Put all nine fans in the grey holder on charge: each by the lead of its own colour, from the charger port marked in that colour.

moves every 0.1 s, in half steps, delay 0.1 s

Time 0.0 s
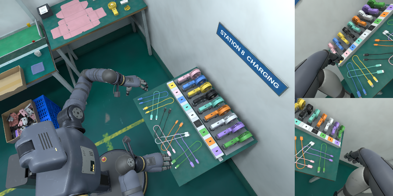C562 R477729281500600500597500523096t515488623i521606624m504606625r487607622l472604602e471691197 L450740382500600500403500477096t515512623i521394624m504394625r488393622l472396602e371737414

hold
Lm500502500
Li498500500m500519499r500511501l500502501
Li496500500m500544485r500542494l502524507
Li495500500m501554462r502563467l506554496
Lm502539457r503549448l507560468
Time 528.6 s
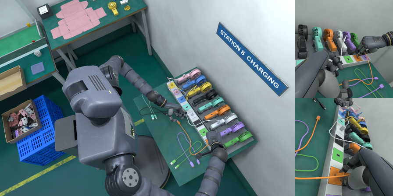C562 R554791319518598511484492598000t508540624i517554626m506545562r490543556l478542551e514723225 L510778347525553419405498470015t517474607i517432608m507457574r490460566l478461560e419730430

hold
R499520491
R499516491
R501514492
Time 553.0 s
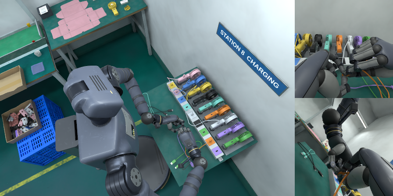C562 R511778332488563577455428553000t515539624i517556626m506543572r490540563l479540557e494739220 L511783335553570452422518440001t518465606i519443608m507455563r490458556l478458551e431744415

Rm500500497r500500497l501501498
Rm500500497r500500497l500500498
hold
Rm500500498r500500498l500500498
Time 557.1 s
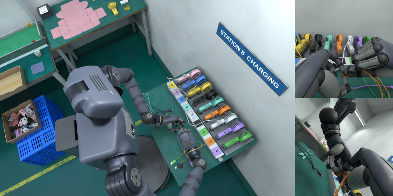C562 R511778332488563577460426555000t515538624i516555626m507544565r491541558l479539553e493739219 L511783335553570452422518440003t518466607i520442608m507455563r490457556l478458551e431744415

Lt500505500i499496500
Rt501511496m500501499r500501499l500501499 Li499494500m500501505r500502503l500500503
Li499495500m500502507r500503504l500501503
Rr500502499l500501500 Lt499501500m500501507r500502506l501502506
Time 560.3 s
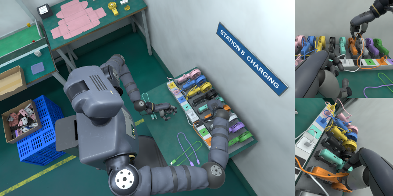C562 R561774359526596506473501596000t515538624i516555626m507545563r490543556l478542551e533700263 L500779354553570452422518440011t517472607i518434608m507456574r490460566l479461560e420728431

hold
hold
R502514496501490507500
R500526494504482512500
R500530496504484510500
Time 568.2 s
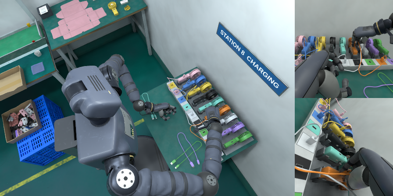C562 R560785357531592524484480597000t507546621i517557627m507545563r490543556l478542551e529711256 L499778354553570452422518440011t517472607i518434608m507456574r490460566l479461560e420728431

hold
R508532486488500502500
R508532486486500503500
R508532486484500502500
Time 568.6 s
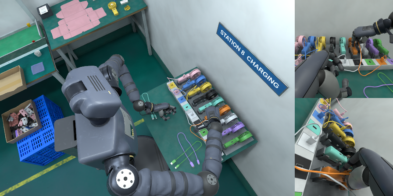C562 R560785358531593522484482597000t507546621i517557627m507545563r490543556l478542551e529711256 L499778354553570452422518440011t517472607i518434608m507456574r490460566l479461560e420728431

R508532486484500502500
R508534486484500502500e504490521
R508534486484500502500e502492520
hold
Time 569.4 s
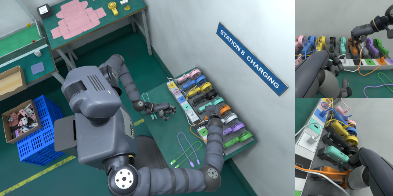C562 R560785358530594514484490598000t507545621i516557627m507545563r490543556l478542551e531706260 L499778354553570452422518440011t517472607i518434608m507456574r490460566l479461560e420728431

R508536480505500504500
R508534480508500506500
R509534478508500506500
R508534480508500506500
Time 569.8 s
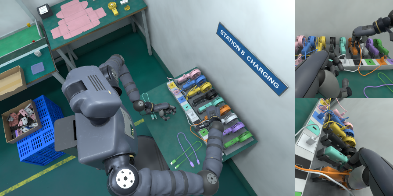C562 R560785357527594522484481597000t507546621i516557627m507545563r490543556l478542551e529710257 L499778354553570452422518440011t517472607i518434608m507456574r490460566l479461560e420728431

R508534480510500506500
R508532480510500506500
R508532480508500506500
R510530482505500504500
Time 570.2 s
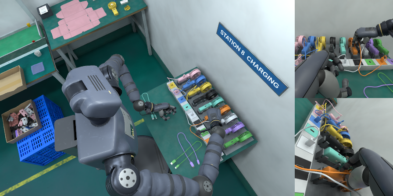C562 R560786357524591533485470594000t507548620i517559627m507545563r490543556l478542551e524720253 L499778354553570452422518440011t517472607i518434608m507456574r490460566l479461560e420728431

hold
hold
hold
R507522488t511518491i506464482
R504516491t511513495i505468486
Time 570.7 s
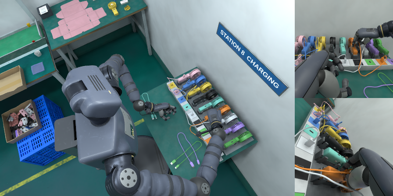C562 R560786357523591536485467593000t507549620i517559627m507545563r490543556l478542551e522723252 L499778354553570452422518440011t517472607i518434608m507456574r490460566l479461560e420728431

R503512493t510510496i504472488
R502508494t510509498i504474490
R502506494t509507498i503476491
R502508494t509507498i503478492
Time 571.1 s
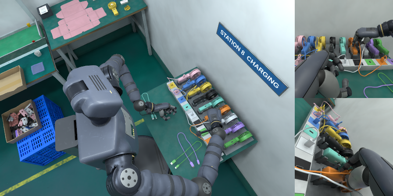C562 R560786357522591534485468594000t507547621i516559627m507545563r490543556l478542551e523722251 L500779354553570452422518440011t517472607i518434608m507456574r490460566l479461560e420728431

Ri501479492
Rt507506498i500480492
Ri503481493
Rt508507498
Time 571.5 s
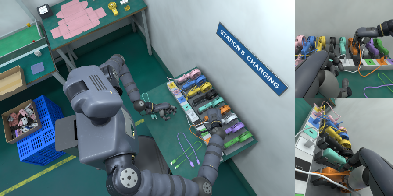C562 R560786357523591534485469594000t508544622i515558627m507545563r490543556l478542551e523721251 L500779354553570452422518440011t517472607i518434608m507456574r490460566l479461560e420728431

R502506494t507503500i502487496m500500502r500499502l500499501
R502504496t507494502i501497498m500499504r500499504l501498505
R502500501t507488502i500505499m500499509r500498508
R501498503498498499500t506487502i499506499m500499506r500499505l501499506e508486506
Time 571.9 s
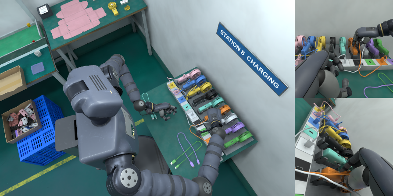C562 R560785357523591534485469594000t509542622i516558627m507544565r490542558l478540553e523721252 L500779354553570452422518440011t517472607i518434608m507456574r490460566l479461560e420728431

R500496504492492499500t505487502i499505499m499500504e514480514
R502494505484484498500t503492501m499500505r500500502l500500502
R501492507481478499500t500499500i500501500m499500505l500500501
R501492507479476498500i500499500m500501506r500500502l500500501
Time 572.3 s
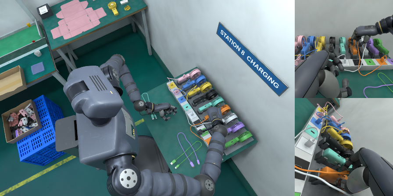C562 R561784358522593530479475594010t516529624i515564625m506543572r490541563l479539559e525717255 L500779354553570452422518440011t517472607i518434608m507456574r490460566l479461560e420728431

R502494505477476497500t499502500i500499500m500501504
R502494505477476497500r500499501
R502494505477476499500m500500501
R502492505479476498500
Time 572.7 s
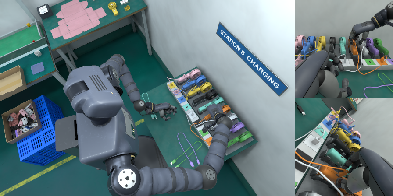C562 R561783358519597518461491592009t515530624i515564625m506544578r490541565l479539559e528712264 L500779354553570452422518440011t517472607i518434608m507456574r490460566l479461560e420728431

R501494503487486499500i500499500
R502498501496496500500m500500499
Rm500499498
hold
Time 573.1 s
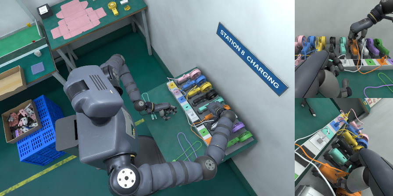C562 R561782359518598510451500587008t515530624i515563625m506544578r490540566l479539559e528709271 L500779355553570452422518440011t517472607i518434608m507456574r490460566l479461560e420728431

Rm500500498
hold
Rm500500498
R498500499m500500499
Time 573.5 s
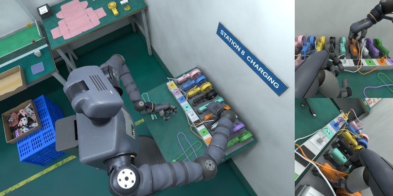C562 R561782359518598510451500587008t515530624i515563625m506544575r490540566l479539559e528709271 L500779354553570452422518440011t517472607i518434608m507456574r490460566l479461560e420728431

hold
hold
hold
hold
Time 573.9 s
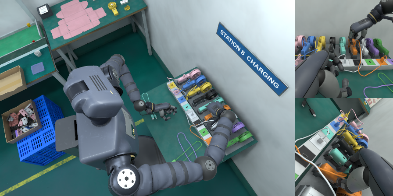C562 R561782359518598510451500587008t515530624i515563625m506544574r490540566l479539559e528709271 L500779354553570452422518440011t517472607i518434608m507456574r490460566l479461560e420728431

hold
hold
R498498499
R496494498
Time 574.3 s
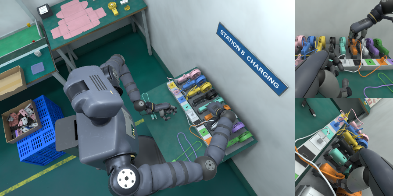C562 R561782359518598510451500587008t515530624i515563625m506544574r490540566l479539559e528709271 L500779354553570452422518440011t517472607i518434608m507456574r490460566l479461560e420728431

hold
hold
R501500498
hold
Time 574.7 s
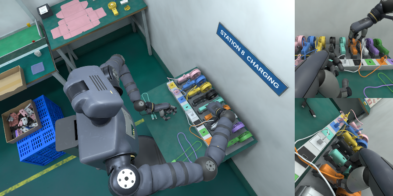C562 R561781359518598510451500587008t515530624i515563625m506544574r490540566l479539559e528709270 L500779354553570452422518440011t517472607i518434608m507456574r490460566l479461560e420728431

hold
hold
Rt500505500i500495500
hold
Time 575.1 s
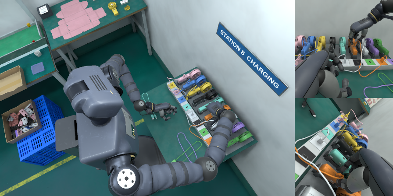C562 R561781358518598510451500587008t515530624i515563625m506544574r490540566l479539559e529709270 L500779354553570452422518440011t517472607i518434608m507456574r490460566l479461560e420728431

Rt500505500i501495500
Rt500505500i501495500
Rt500505500i501495500
Rt500503500i500497500
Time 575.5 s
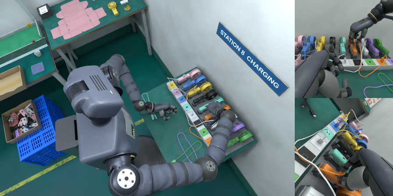C562 R561781358518598510451500587000t515536625i516557626m506544574r490540566l479539559e529709270 L500779354553570452422518440011t517472607i518434608m507456574r490460566l479461560e420728431

Rt500504498i500495498m500500499
Rt501508497i501491496m500500497r500500498l500500498
Rt501510496i502490496r500500497l501500497
Rt501511497m500500497
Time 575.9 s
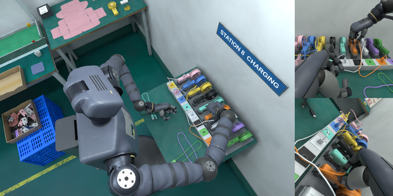C562 R561781358518598510451500587000t515537624i516555625m506544573r490540565l479539559e529709270 L500779354553570452422518440011t517472607i518434608m507456574r490460566l479461560e420728431

Rt501510497m500500497r500500497l501501497
Ri501490497m500500497r500500497
Rm500500497l500500498
Rm500500497r500500497l500500498
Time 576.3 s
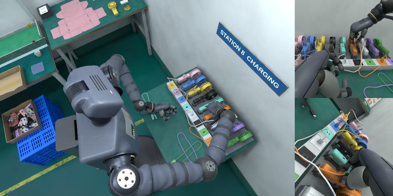C562 R561781358518598510451500587000t515538624i516555626m506544569r491540561l479540555e528709270 L500779354553570452422518440011t517472607i518434608m507456574r490460566l479461560e420728431

hold
R500500500499502502500i502490496m500500497r499501497l500501498
R503498503499504508500
R505496504497506512500
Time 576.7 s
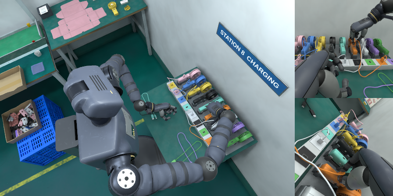C562 R561781358518598510452500588000t515538624i516555626m506544566r490540558l479540553e528709270 L500779354553570452422518440011t517472607i518434608m507456574r490460566l479461560e420728431

R505498504496506514500m500501498r500501499l500501499
R504502502497506512500
R500506500
R501508498r500502499
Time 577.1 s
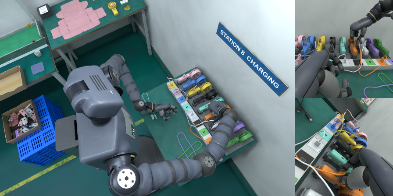C562 R561781359509599507456497590000t515538624i517555625m506545563r490541557l478542551e527709275 L500779354553570452422518440011t517472607i518434608m507456574r490460566l479461560e420728431

R501508498
R501508498
hold
hold
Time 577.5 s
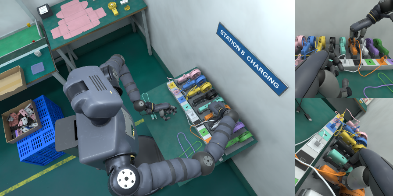C562 R562782359508599507456497590000t515538624i517555625m506545563r490543556l478542551e527710276 L500779354553570452422518440011t517472607i518434608m507456574r490460566l479461560e420728431

R499506497503500493500
R499506497506500485500e507500468
R500508496507500483500
R499508497509500484500
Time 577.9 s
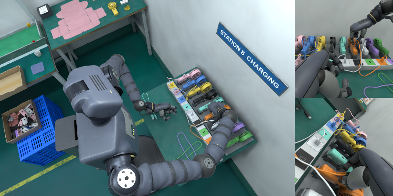C562 R562782359513599510456497590000t515538624i517555625m506545563r490543556l478542551e528710272 L500779354553570452422518440011t517472607i518434608m507456574r490460566l479461560e420728431

hold
R499506497
hold
hold
